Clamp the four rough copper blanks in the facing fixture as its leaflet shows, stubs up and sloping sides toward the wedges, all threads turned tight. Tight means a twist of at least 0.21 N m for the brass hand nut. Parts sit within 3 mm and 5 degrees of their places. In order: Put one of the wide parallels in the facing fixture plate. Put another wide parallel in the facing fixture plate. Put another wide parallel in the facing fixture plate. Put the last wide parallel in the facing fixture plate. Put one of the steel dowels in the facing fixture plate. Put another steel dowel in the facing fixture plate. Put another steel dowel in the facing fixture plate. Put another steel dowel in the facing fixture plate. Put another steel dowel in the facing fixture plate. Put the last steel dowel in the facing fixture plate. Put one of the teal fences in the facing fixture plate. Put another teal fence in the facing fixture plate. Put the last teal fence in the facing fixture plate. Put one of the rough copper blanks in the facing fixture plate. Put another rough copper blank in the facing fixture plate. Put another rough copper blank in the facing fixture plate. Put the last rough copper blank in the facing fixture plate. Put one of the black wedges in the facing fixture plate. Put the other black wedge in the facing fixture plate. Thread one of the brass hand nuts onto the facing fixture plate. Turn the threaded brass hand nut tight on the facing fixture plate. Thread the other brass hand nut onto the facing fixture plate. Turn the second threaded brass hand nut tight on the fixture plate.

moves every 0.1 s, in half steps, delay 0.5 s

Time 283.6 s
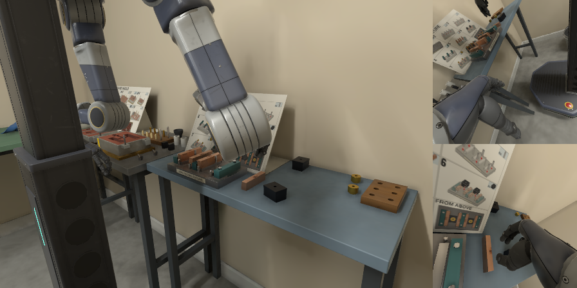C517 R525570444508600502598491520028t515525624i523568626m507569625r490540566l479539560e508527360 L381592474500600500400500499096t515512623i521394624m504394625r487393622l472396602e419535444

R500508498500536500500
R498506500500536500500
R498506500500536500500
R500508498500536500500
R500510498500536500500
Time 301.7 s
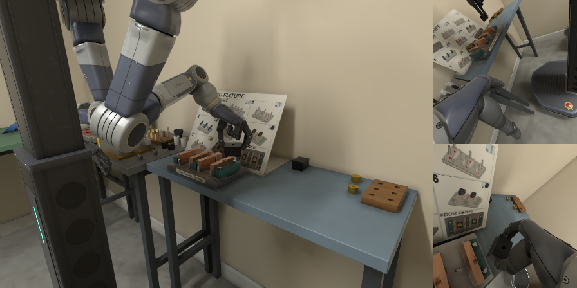C517 R510563452500600500599500488048t515514624i524577625m507577626r490542556l478542551e448530387 L380592474500600500400500499096t515512623i521394624m504394625r487393622l472396602e419535444

R458496540502466500500
R456496540500466502500
R458496540500466502500
R456496540502466500500
R456496540502464500500
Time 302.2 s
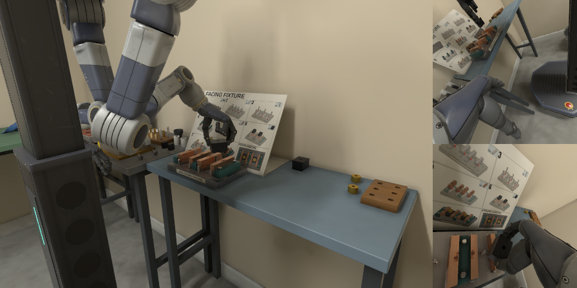C517 R499564464500600499598500522048t515514624i524577625m507577626r490542556l478542551e450531385 L380592474500600500400500499096t515512623i521394624m504394625r487393622l472396602e419535444

R456496540502464500500
R460498538500468500500
R468508528500476500500
R481516517502486500500
R492516506502494502500
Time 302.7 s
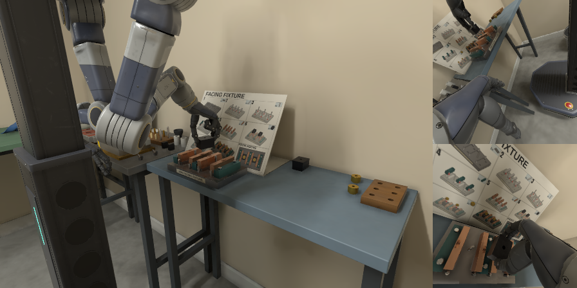C517 R487564476500600499585500552048t515514624i524577625m507577626r490542556l478542551e451532386 L380592474500600500400500499096t515512623i521394624m504394625r487393622l472396602e419535444

R498510498
R500506496e512506497
Re510504499
hold
hold
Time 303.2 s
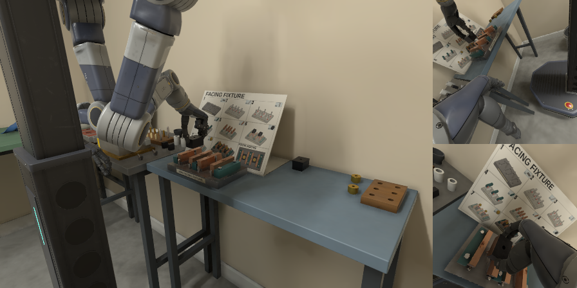C517 R477566485500600499569500572048t515514624i524577625m507577626r490542556l478542551e450531389 L380592474500600500400500499096t515512623i521394624m504394625r487393622l472396602e419535444

R500496498
hold
hold
hold
hold
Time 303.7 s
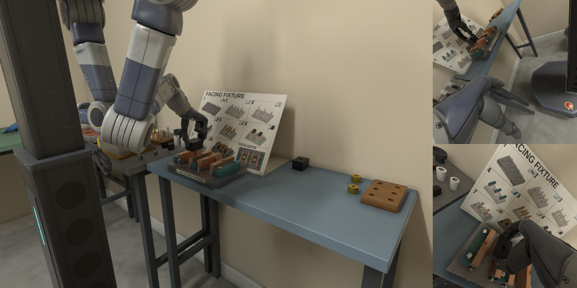C517 R477569485499600500568501573048t515514624i524577625m507577626r490542556l478542551e452532389 L380592474500600500400500499096t515512623i521394624m504394625r487393622l472396602e419535444

R500496498500500498500
R502496498498500496500
R502498498
R500500498
R500502498
R500502498
R500502496
R500502496
hold
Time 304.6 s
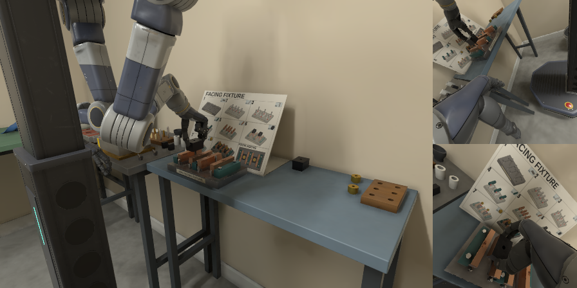C517 R477569485501600499568500573048t515514624i524577625m507577626r490542556l478542551e452532389 L380592474500600500400500499096t515512623i521394624m504394625r487393622l472396602e419535444

hold
hold
R500502498
R500508498
R500512498
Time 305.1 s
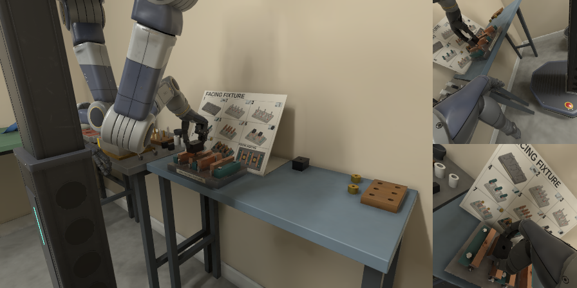C517 R477571485501600499569500573048t515514624i524577625m507577626r490542556l478542551e452532389 L380592474500600500400500499096t515512623i521394624m504394625r487393622l472396602e419535444

R500516498
R500520496
R500520496
R500522498
R500522498
R500516498
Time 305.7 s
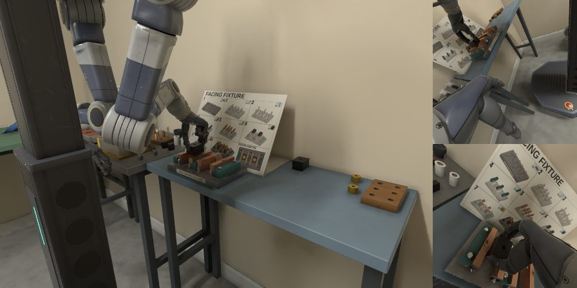C517 R477573486501600499568500573048t515514624i524577625m507577625r490542556l478542551e453532389 L380592474500600500400500499096t515512623i521394624m504394625r487393622l472396602e419535444

R500508498
R500504498
hold
R500498496
hold
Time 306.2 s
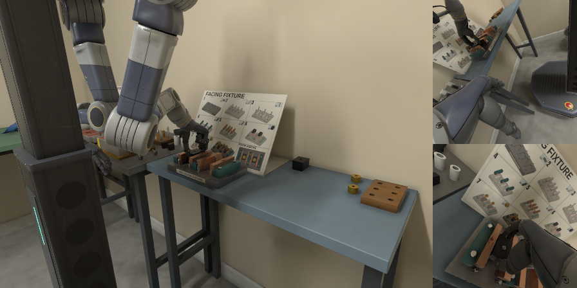C517 R477580485501600499568500573048t515514624i524577625m507577626r490542556l478542551e455533388 L380592474500600500400500499096t515512623i521394624m504394625r487393622l472396602e419535444

hold
R500502498t501515498i499492499m499492498
Rt499500500i500499500m500499500
Rt500499500i500502500m500502500
Rt500498500i500503500m500503500
Rt500497500i500504500m500504500
Rt500494500i500506500m500506500r500499502l500499501
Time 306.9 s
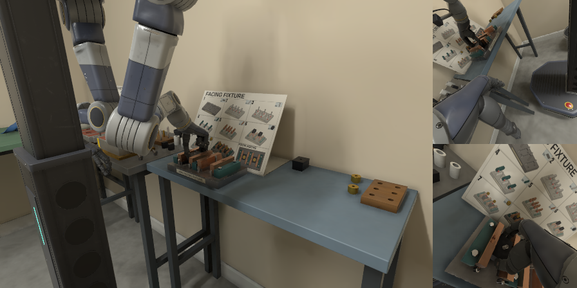C517 R477582486501600499568500573049t515514624i524577625m507577625r490542556l478542551e455533388 L380592474500600500400500499096t515512623i521394624m504394625r487393622l472396602e419535444

Rt500496500i500504500m500504500r500497503l501498505
Rt500498500r500498506l500499504
Rt500501500l501498504
Rr500500503l500499504
R500488498r500500502l501499504
R500470498r500500502l500501503
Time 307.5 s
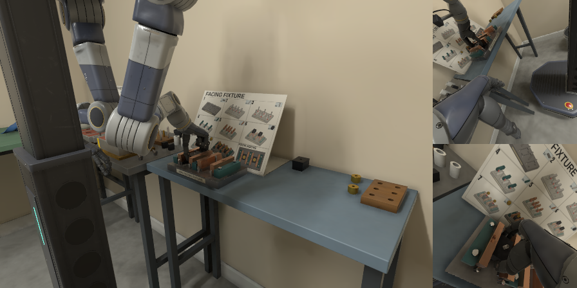C517 R477582485501600499568500573058t515509624i524583625m507583626r490542556l478541551e455533388 L380592474500600500400500499096t515512623i521394624m504394625r487393622l472396602e419535444

R505450490500494500500r500500502l500500502e506504494
R515436477498486498500r500500502l500500501e529510484
R515446475498484498500r500500502
R509474486
hold
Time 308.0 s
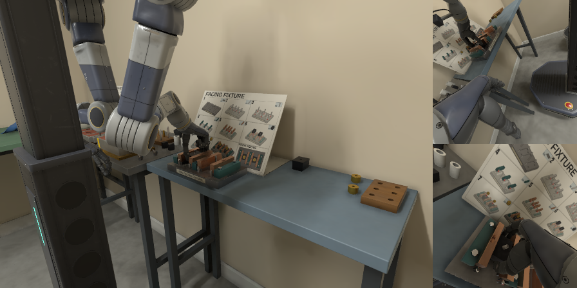C517 R477581485501600499569500573061t515508624i524585625m507585626r490540563l478539558e455533388 L380592474500600500400500499096t515512623i521394624m504394625r487393622l472396602e419535444

hold
hold
R511500481498494498500t500503500i500499500m500499500
R524496463498486496500t501512500i499494500m500494499r500501498l501501499e558514465
R530492460498484496500t500503500i500498500m500498500r500501500l501500500e532506462
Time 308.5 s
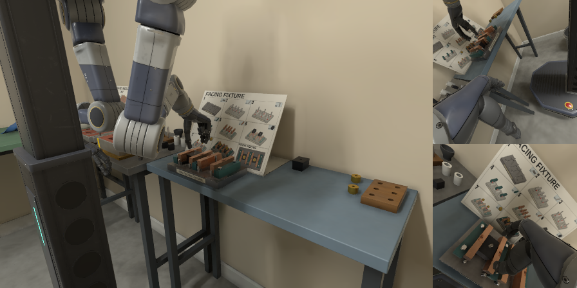C517 R480569482502600498562500579061t515508624i524585625m507585626r490540566l478539560e459535385 L380592474500600500400500499096t515512623i521394624m504394625r487393622l472396602e419535444

R528492461498484498500t500513499i500493500m500493499r500500498l500500498e478490465
R535496450496480498500t499497500i501500500m499500500r500500501l500500501e432476458
R550500431496474494500
R562500421496470492500i500502500m500502500l500500501
R571500420496470492500
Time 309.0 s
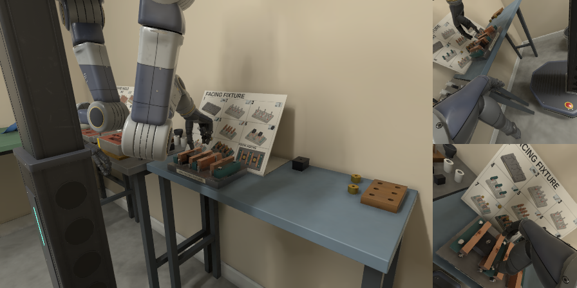C517 R482569478504600497558500582056t515512624i524583625m507583625r490540566l479539559e466536381 L380592474500600500400500499096t515512623i521394624m504394625r487393622l472396602e419535444

R574502420496468492500
R576502422496468492500
R578500428496468492500
R580500434496468492500
R585500443499468490500
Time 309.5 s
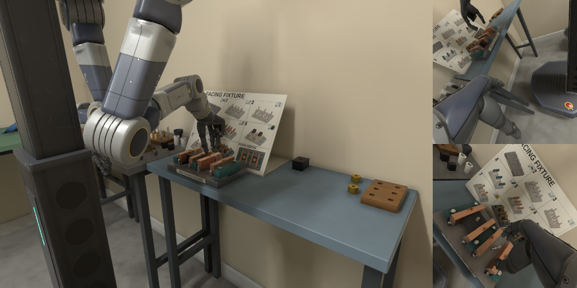C517 R494568463509600497538500592052t515514624i524581625m506581625r490540566l479539560e453530369 L380592474500600500400500499096t515512623i521394624m504394625r487393622l472396602e419535444

R589502449500466492500
R594500461500466492500
R599500477500468492500
R598500499500468492500
R595498521500468492500
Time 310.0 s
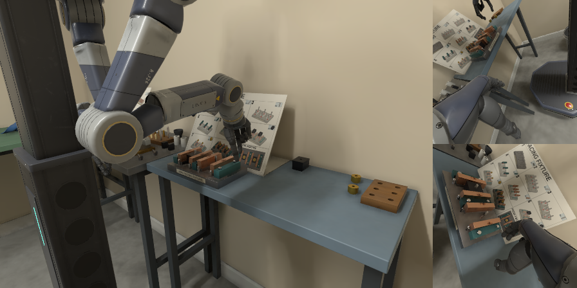C517 R516568442517599498509500600053t514513625i524581625m506581625r490540566l478539560e452529366 L380592474500600500400500499096t515512623i521394624m504394625r487393622l472396602e419535444

R588498543500468492500
R579500560502468492500
R566500572504468492500
R558498579505468490500
R549498585505468490500
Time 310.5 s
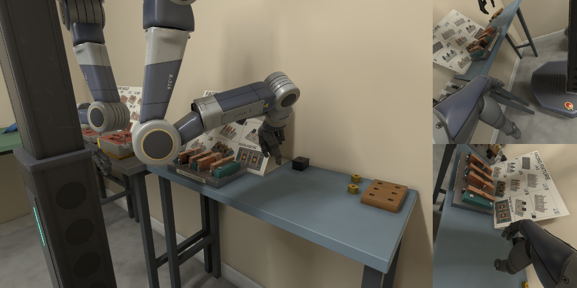C517 R542568435524597506477499597053t514513625i524581625m506581625r490540566l478539560e471537382 L380592474500600500400500499096t515512623i521394624m504394625r487393622l472396602e419535444

R543498589504470492500
R535508586504470494500
R530524582504470494500
R519538557504480494500
R507546524504492496500
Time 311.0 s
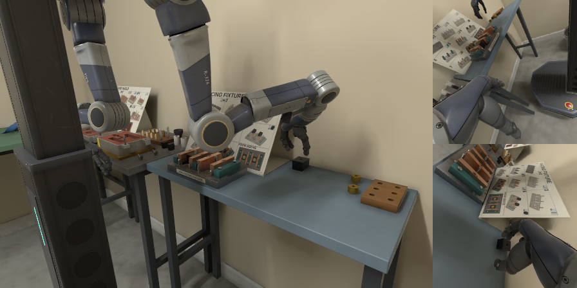C517 R564568453527595517448500585053t514513625i524581625m506581625r490540566l478539560e497535399 L381592474500600500400500499096t515512623i521394624m504394625r487393622l472396602e419535444

R498540504
R498524496
R498512496
R498506498
hold
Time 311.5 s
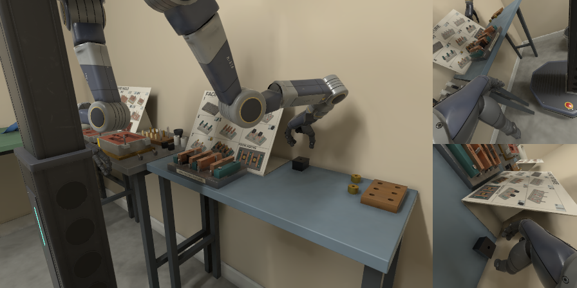C517 R574573475526592527427501569053t514513625i524581625m506581625r490540566l478539560e515526411 L381592474500600500400500499096t515512623i521394624m504394625r487393622l472396602e419535444

hold
hold
hold
hold
hold
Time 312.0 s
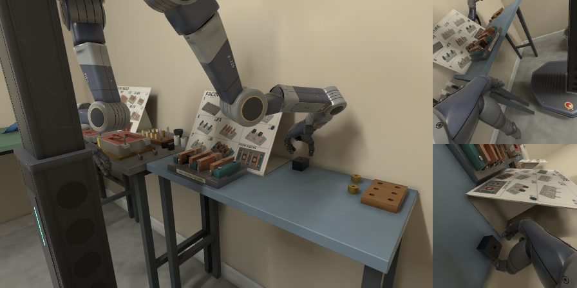C517 R574580476527592529427500568053t514513625i524581625m506581625r490540566l478539560e515525411 L380592474500600500400500499096t515512623i521394624m504394625r487393622l472396602e419535444

R498498500
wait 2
R498500498
R496510498
R496520500
R498528500
R500532500
R498526498
R498514498500500500500
R498506498
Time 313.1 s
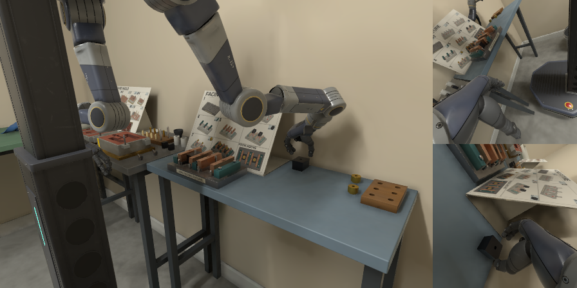C517 R573581476527592529427500568053t514513625i524581625m506581625r490540566l478539560e515526411 L381592474500600500400500499096t515512623i521394624m504394625r487393622l472396602e419535444

hold
hold
hold
R498498500t501506500i500495500m500496501
hold
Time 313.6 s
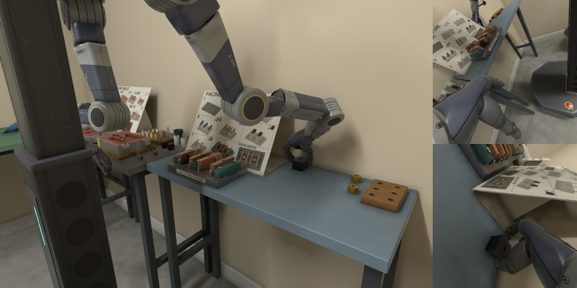C517 R573588476527592529427500568053t514513625i524581625m506581625r490540566l478539560e516525411 L381592474500600500400500499096t515512623i521394624m504394625r487393622l472396602e419535444

Ri500495500m500495500
Rt500504500i500495500m500494500
Rt500504500i500495500m500494500
Rt500499500i500495500m500495500
Ri500494500m500500499
Rt500511498i499495499m500495498r500500499l501500499
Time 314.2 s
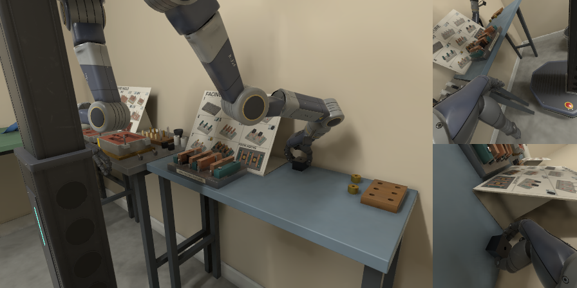C517 R573588476527592529427500568044t515518625i524576626m506577626r490540566l478539560e516525411 L381592474500600500400500499096t515512623i521394624m504394625r487393622l472396602e419535444

Rt501523495i499492498m500490497r500500497l501500497
Rt502531491i498487496m499486495
Rt503529492r500500497l501500497
Ri498485496m499485495r500500497l501500497
Ri499485496
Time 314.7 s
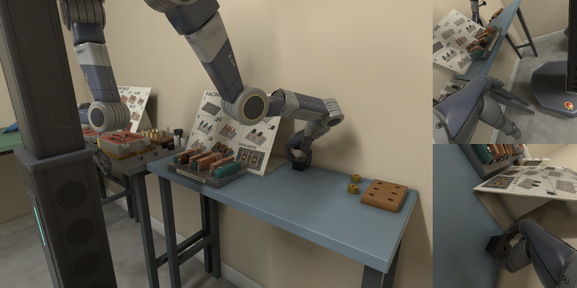C517 R573588476527592529427500568039t515517625i524571626m506573625r490540566l478539560e516525411 L380592474500600500400500499096t515512623i521394624m504394625r487393622l472396602e419535444

R498496498500500500500r500500497l500500498
Rl500500498
Rr500501497l500500498
hold
hold
Rt502529491r499501498l500501499
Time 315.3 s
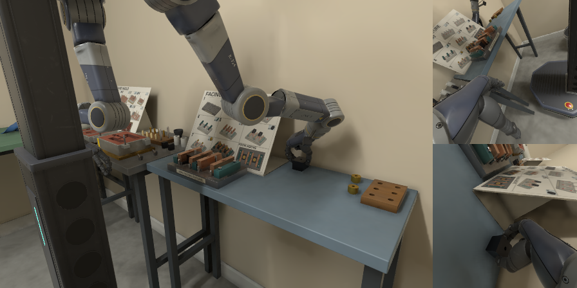C517 R573589476527592529427500568035t515520624i524570625m506571625r490540561l479539555e516525411 L381592474500600500400500499096t515512623i521394624m504394625r487393622l472396602e419535444

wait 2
R498484500r500502499l500501499
R498472498
R500456500
R496444494
R488446471
R479460443
R472478418
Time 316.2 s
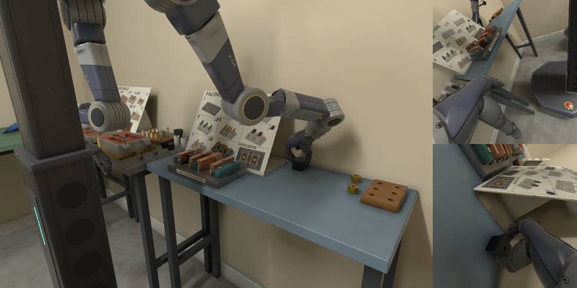C517 R573588476526592528427500568035t516521624i524570625m506572625r490542556l478541551e516525411 L381592474500600500400500499096t515512623i521394624m504394625r487393622l472396602e419535444

R467490406
R463496402
R463496402
R461498402
R457498404
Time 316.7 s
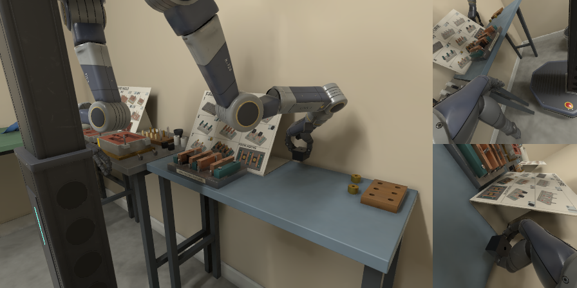C517 R571576470527592528427500568035t516521624i524570625m506571625r490543556l478541551e511529407 L381592474500600500400500499096t515512623i521394624m504394625r487393622l472396602e419535444

R453496405
R447496411
R434498428
R422498456
R429498512t501528492l500501500
